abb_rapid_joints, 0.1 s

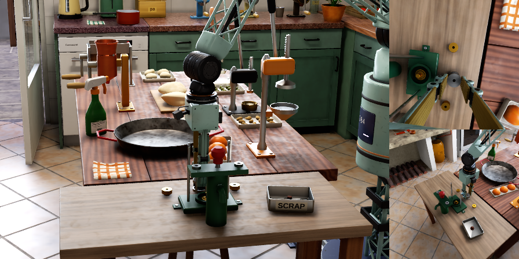R joints -22 56 92 0 33 22, 821 321 809, 0 0 -100, 1 -100 0, 44. Torso joints 160. Camera 1190 2127 1562, -18 -93 -31, -98 18 1
MoveAbsJ [-22.1,55.6,91.6,0.0,33.0,21.6], vmax, fine, tool0;
g_MoveTo 43.8;
Set_torso [160.2];

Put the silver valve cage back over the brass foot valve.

MoveAbsJ [-22.1,55.4,91.6,0.0,33.1,21.6], vmax, fine, tool0;
g_MoveTo 34.3;
